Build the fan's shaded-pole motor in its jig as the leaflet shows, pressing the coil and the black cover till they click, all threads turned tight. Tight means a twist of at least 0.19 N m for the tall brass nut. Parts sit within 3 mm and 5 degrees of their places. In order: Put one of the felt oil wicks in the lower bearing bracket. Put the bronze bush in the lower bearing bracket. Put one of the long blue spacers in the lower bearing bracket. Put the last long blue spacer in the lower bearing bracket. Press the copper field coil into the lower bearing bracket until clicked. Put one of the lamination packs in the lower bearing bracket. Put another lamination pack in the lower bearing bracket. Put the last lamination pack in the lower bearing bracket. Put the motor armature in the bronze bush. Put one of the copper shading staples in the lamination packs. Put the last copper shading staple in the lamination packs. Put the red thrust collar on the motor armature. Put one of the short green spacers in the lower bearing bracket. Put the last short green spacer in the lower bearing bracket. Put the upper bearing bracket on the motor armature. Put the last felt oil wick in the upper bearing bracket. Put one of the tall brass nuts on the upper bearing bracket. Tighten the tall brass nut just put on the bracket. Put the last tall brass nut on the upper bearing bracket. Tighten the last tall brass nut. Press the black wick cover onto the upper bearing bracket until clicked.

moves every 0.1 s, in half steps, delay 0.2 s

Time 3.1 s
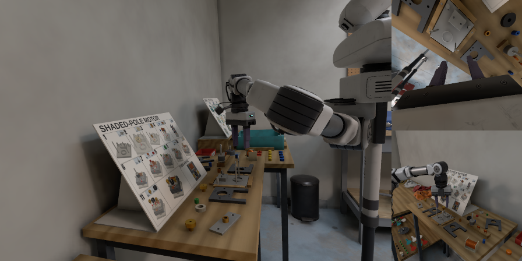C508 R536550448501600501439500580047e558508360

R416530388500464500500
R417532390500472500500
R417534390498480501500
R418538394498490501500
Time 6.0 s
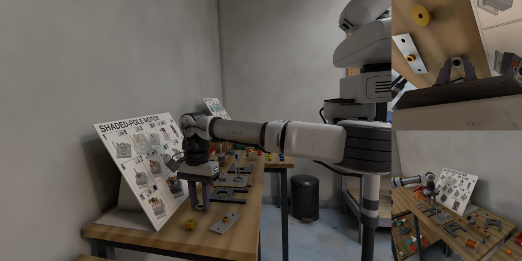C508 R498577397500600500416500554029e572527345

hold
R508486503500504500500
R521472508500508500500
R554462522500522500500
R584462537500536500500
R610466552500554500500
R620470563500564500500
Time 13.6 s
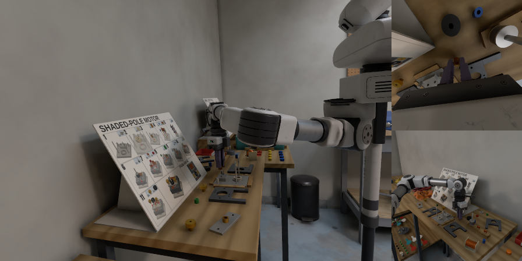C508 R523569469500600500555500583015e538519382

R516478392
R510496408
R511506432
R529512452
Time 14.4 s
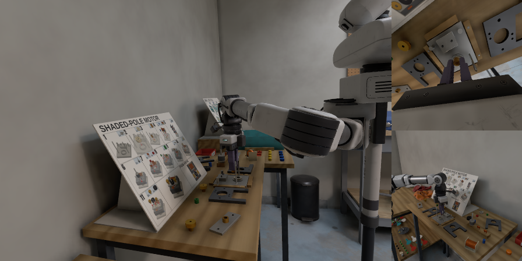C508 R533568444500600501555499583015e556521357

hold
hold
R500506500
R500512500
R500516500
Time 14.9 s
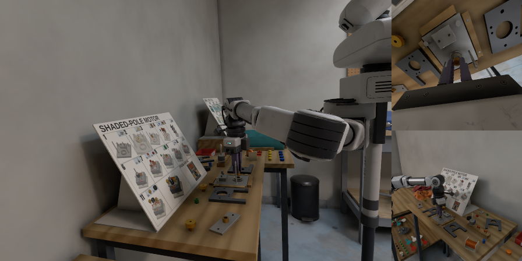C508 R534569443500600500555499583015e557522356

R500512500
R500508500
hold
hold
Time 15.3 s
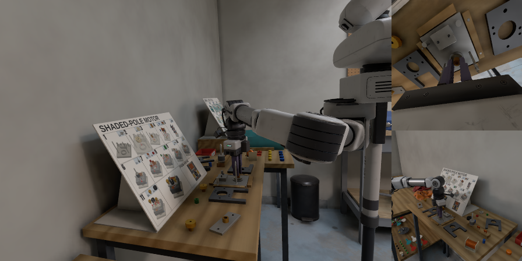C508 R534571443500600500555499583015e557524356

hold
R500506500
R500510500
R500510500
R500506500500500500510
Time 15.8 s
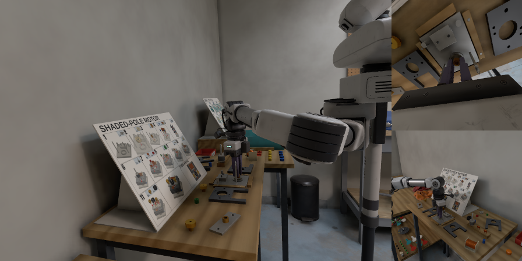C508 R534572443501600500555499583015e557524356

R500502500500500500507
hold
hold
hold
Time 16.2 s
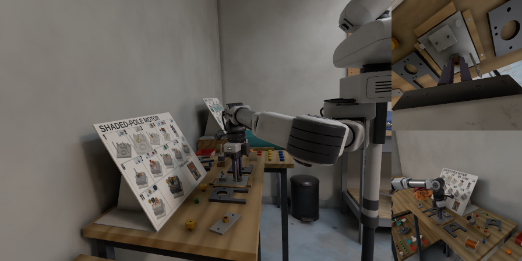C508 R534573443501600501555499583015e557524356

hold
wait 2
R497488503
R490476507500496500510
R467470515500486500500
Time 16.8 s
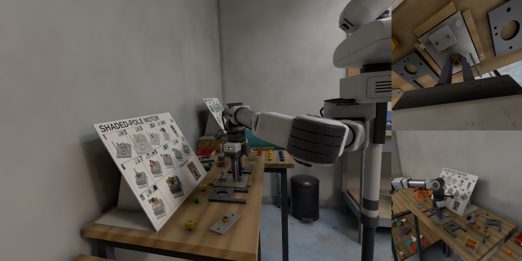C508 R533572444501600501555499583022e557524356

R445474529500472500500
R434482564500452500500
R437488600500436500500
R448492626501422502500
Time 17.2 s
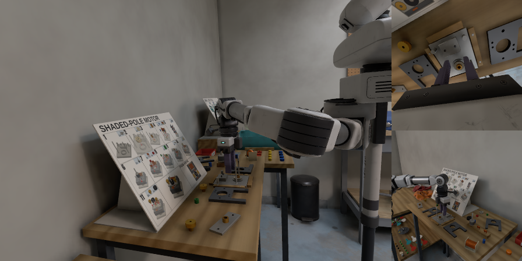C508 R524568449501600500539499592032e551520364

R459496634501414502500
R469498638501416502500
R476500635500424500500
R483502619502442499500
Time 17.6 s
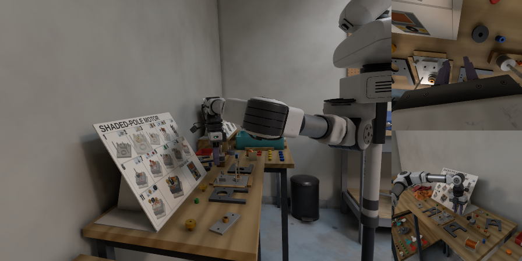C508 R515567475501600500485501599032e537513387

R485506596503460501500
R490510561501478502500
R494514536
R498512514
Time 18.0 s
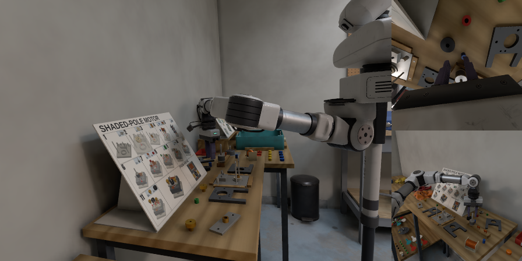C508 R512568495501600499455501589032e532511406

hold
hold
hold
R500514500502500499500
R500528500
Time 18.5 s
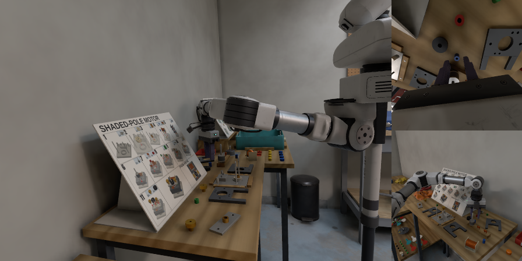C508 R512569496501600500455501589032e532512408

R500534500
R500526500
R500516500
R500508500
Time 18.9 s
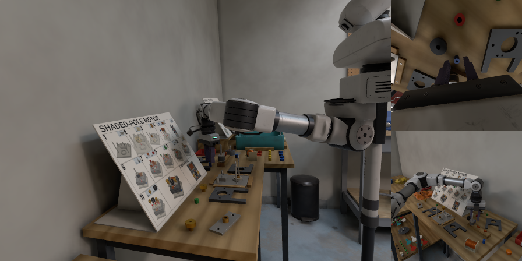C508 R512574496501600500455500589032e531515408

hold
hold
R500500500500500500477
hold
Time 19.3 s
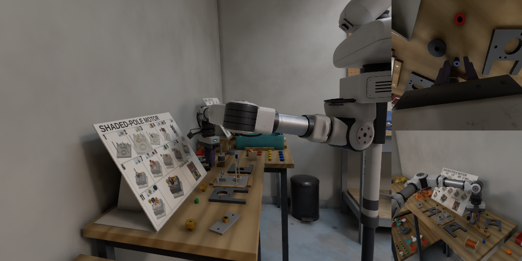C508 R512576496501600500455500589032e531515407

hold
hold
hold
hold
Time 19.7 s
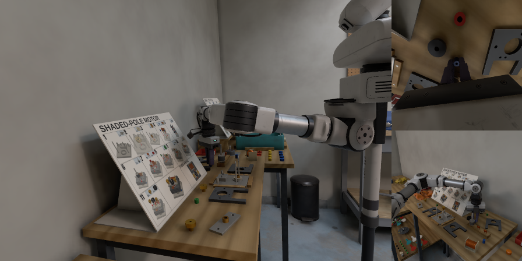C508 R512576496501600500455500589013e531515407

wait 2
R500480496500498500500
R503456488
R510426467500494500500
R517412444500492500500
R525412419500488500500
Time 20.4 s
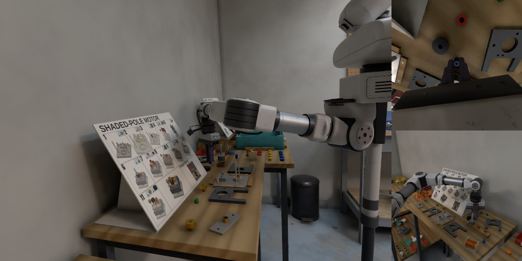C508 R513566492501600501452500588013e532512405

R532422399499486498500
R535438386499486498500
R536448379499486498500
R537460376497484499500
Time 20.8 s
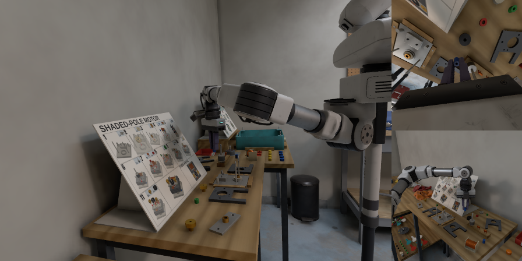C508 R518552475501600501446499584013e540504387

R538470374497484499500
R539482376499486498500e581500396
R535494382499488498500
R528508400499490498500
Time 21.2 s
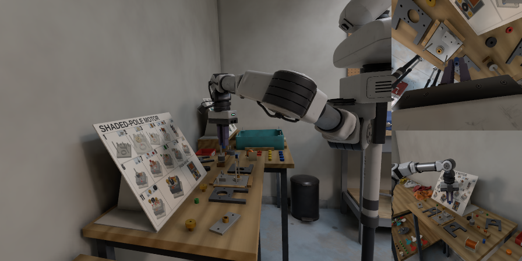C508 R527545448500600501437500577013e555502366

R522522425
R514530457
R506530480500498500500
R500518496
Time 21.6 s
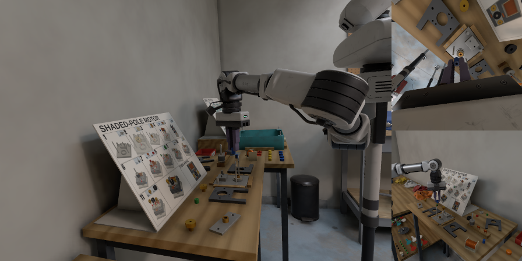C508 R531549435501600501434500575013e566506353

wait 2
R500500500
hold
R500504500
R501512502
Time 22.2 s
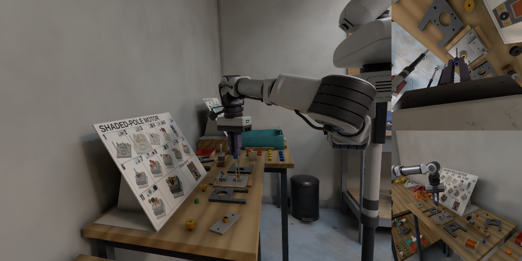C508 R531551434501600501433500575013e567508353

R501518502
R500522500
R499528498
R500540500
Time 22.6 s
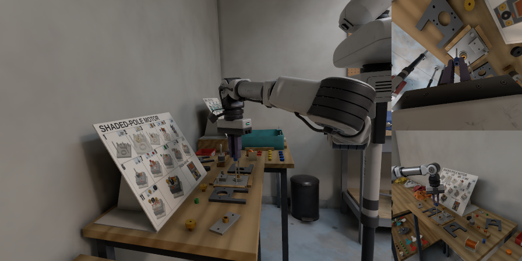C508 R531554435501600501433500575013e566509352

R500550500
R500556500
R500556500
R500554500
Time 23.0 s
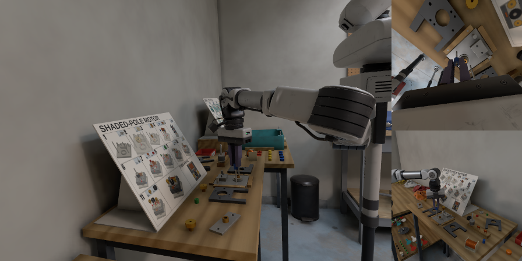C508 R531563434501600501433500575013e566513351

R500546500
R500534500
R500520500
R500508500
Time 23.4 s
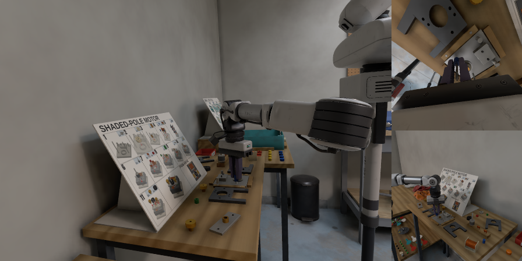C508 R531573435501600501434500575013e565518351

hold
hold
R500500500500500500510
R500500500500500500508
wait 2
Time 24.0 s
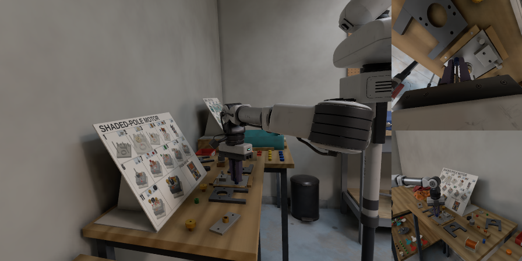C508 R531573435501600501434500575013e565518350

hold
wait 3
R500478500
R500452500
R500422500
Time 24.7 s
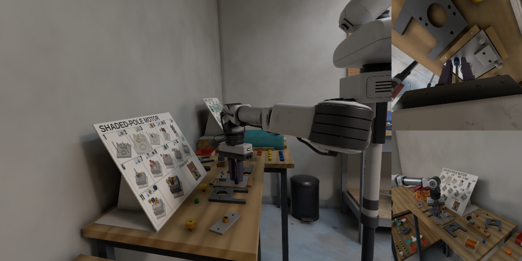C508 R531571435501600501434500575021e565518351

R501410502
R502414510
R506426524500502500511
R512440556500504500500
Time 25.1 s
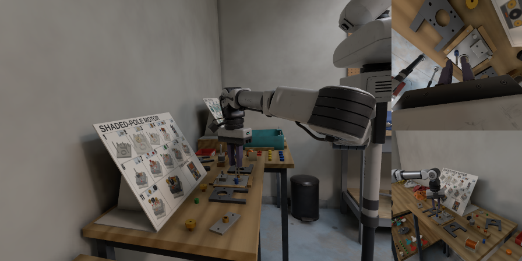C508 R531556435501600501433500575021e566510352

R518450590500508500500e450448570
R521470622500510500500
R525488636500510500500
R525506640500512500500e410500618
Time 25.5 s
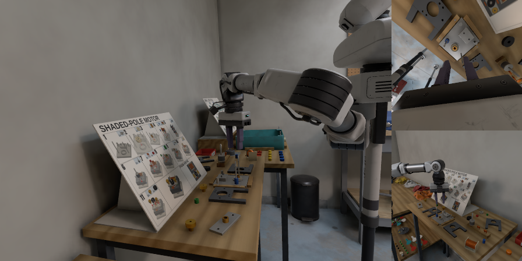C508 R534546451500600501437500578032e557501364

R527516641500512500500e415512625
R526526639500512500500
R526528637500512500500
R523532636502514499500e452516635
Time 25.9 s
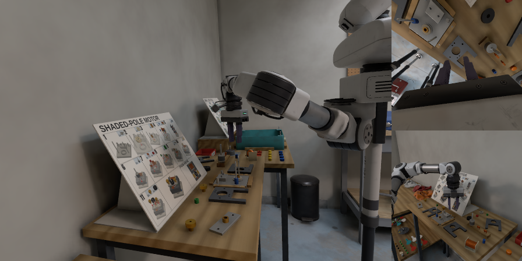C508 R539548479501600500443501582032e541500389

R523540636503514501500e453542637
R523550632503512501500e465546634
R523554626501510502500
R518556606
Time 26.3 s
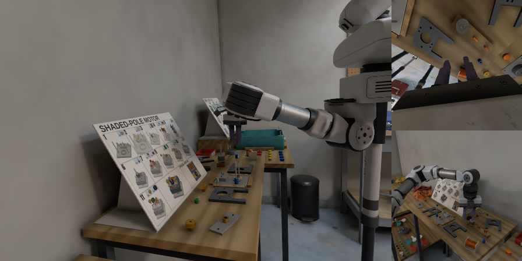C508 R544556505501600499451501587032e533505416

R512554582502506499500
R507548550
R502536525
R500522509501500502500
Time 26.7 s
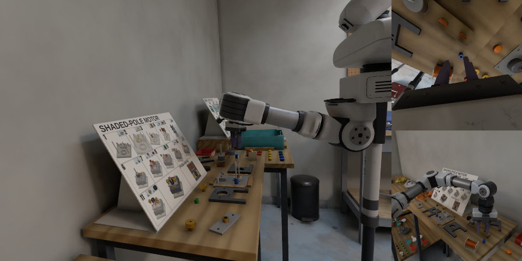C508 R547566523501600499455501589032e532510434

hold
hold
hold
R500514500
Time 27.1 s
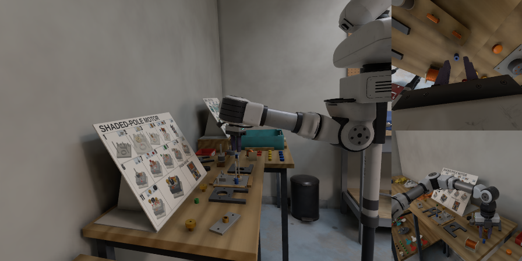C508 R547569524500600500455501589032e532512435

R500528500
R500534500
R500526500502500499500
R502516499
R499508498
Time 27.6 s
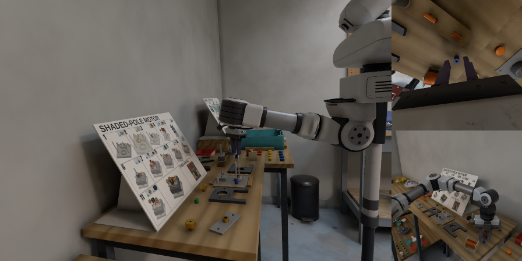C508 R547574524501600500455501589032e531514435

hold
hold
R500500500500500500477
hold
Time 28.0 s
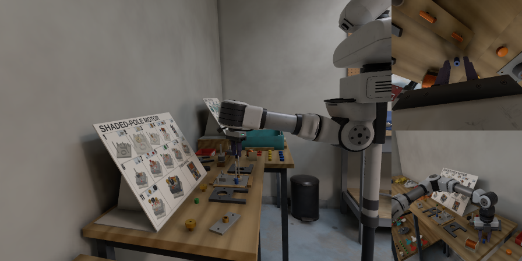C508 R547576524501600500455500589032e531515434

hold
hold
hold
hold
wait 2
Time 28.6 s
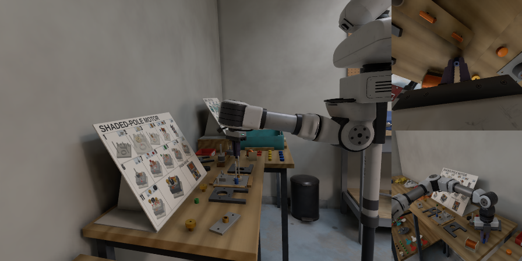C508 R547576524501600500455500589012e531515434

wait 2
R499478494
R497456484500498500500
R493430455500494500500
R488422424500490500500
R484424395500488500500
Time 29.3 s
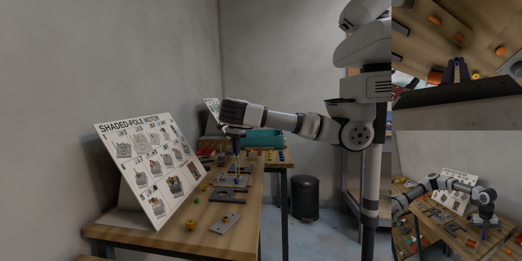C508 R546566518501600501453500588012e531511430

R482436379499488498500
R481448368497486499500
R480456365497484499500
R479464363498484501500
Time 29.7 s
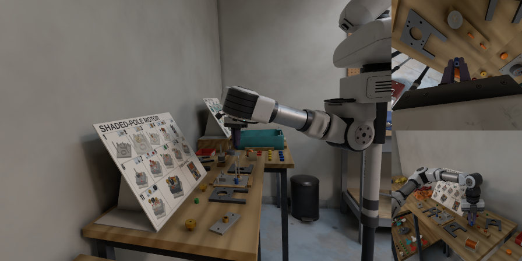C508 R543555497501600501446500584012e534505407

R479470363499486498500
R480478365497486499500
R480486371497488499500
R484496389497490499500
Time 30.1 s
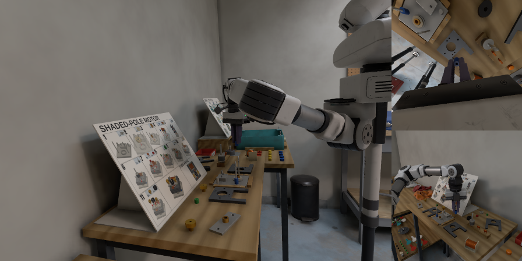C508 R539548471501600501437500578012e543505381

R487506412499494498500
R491516445
R495522474
R499516492
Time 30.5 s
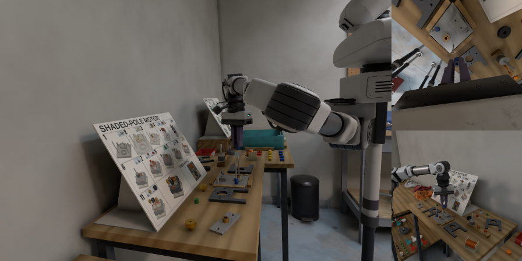C508 R536549452501600501434500575012e552510366

R499508498
hold
R500500500
hold
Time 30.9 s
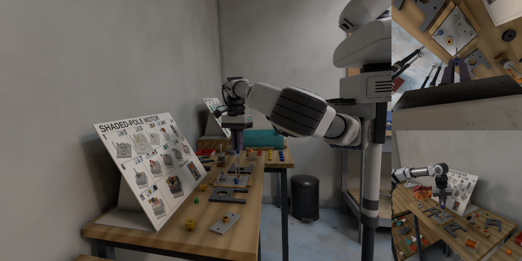C508 R536551452501600500434501575012e552511365

R500504500
R500512500
R500520500
R500522500
R500528500
R500538500
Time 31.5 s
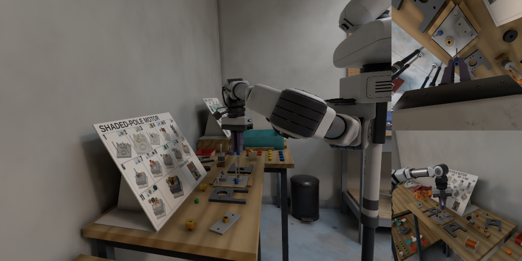C508 R536553451501600500434501575012e552513364

R500550500
R500556500
R500556500
R500554500
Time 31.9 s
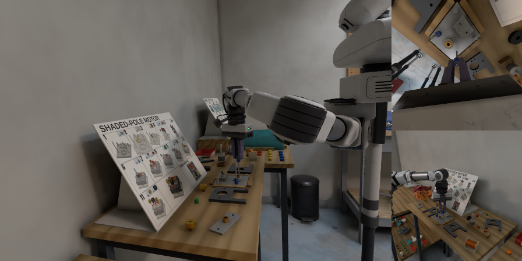C508 R536562452501600500434501575012e551517363

R500546500
R500534500
R500520500
hold
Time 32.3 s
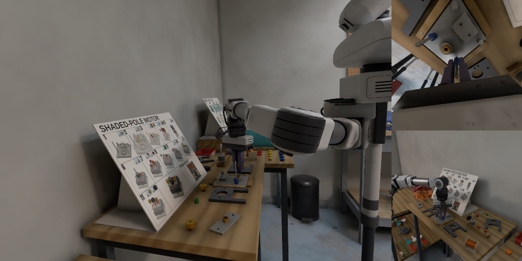C508 R537572451501600500434501575012e551522363

hold
hold
R500500500500500500510
R500500500500500500508
hold
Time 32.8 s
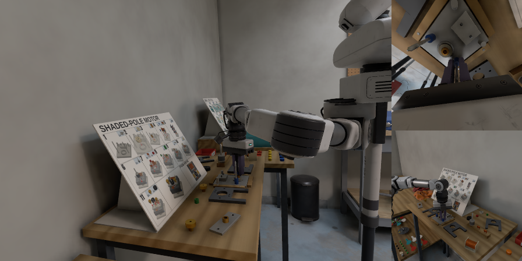C508 R537573452501600500434500575012e551522362

hold
hold
hold
hold
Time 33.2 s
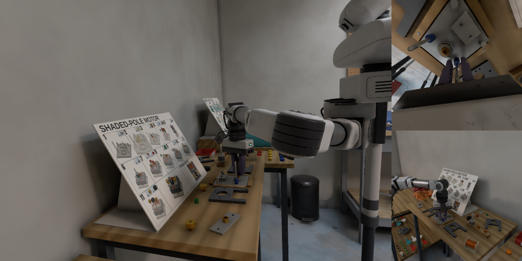C508 R537573452501600500434500575020e551522362

hold
R500480500
R500456500
R500428500
R503414501
R504414505500502500500
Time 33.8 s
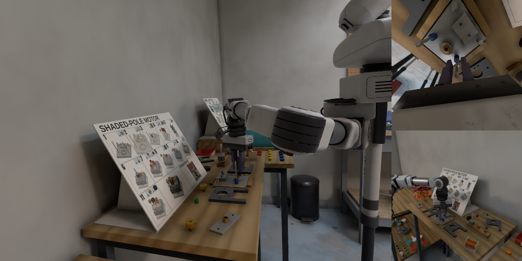C508 R536566451501600500434500575020e551518363

R506424515500506500540
R517434538500512500540
R528444564500520500540
R541464593500532500540
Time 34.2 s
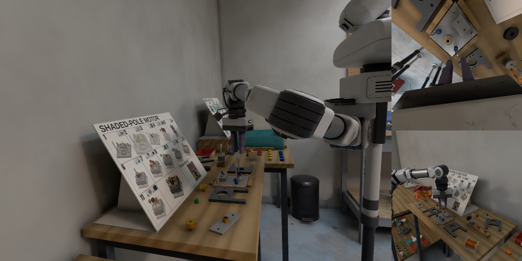C508 R538550455501600501437500577020e550510367

R547484612500540500540
R553506621500544500540
R554518623500546500529
R553528621500548500500
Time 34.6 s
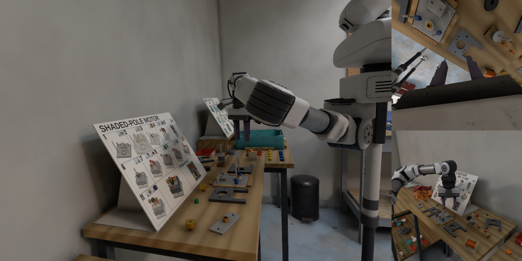C508 R547546475501600500458501591060e540505387

R552534617500546500500
R549544612502542499500
R544548605503538501500
R537550589503530501500
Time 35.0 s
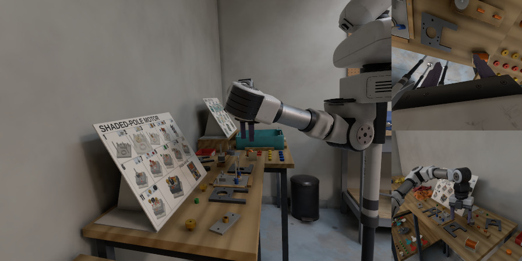C508 R559553501501600499491501600075e533506413

R528548569502520499500
R515542539502510499500
R508532518500506500500
R502518505
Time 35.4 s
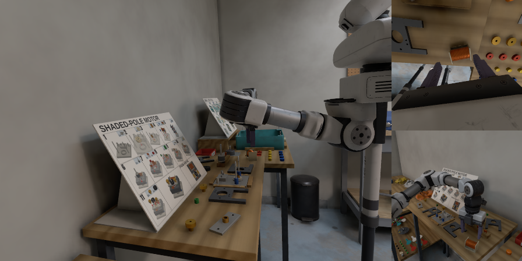C508 R564562513501600500504500600075e531510429

hold
hold
hold
R500520500502498499500
